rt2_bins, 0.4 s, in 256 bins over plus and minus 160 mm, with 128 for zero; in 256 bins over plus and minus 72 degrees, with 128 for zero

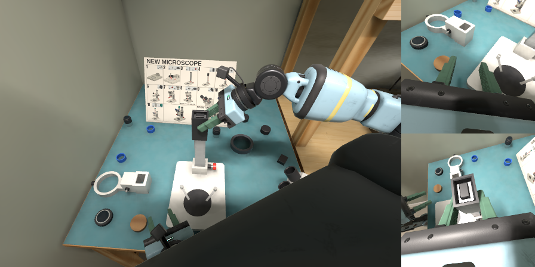R 479 -214 273, 36 66 -66, 87 -49 -1, 36. L 342 -15 99, 88 4 -48, 0 -100 -8, 46. Base. Head -26 47. Camera 128 -35 647, 61 -30 -73, -44 -90 0

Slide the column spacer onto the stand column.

0 127 128 70 128 128 128 192 128 128 128 128 128 128 149 128 128 128 128 128
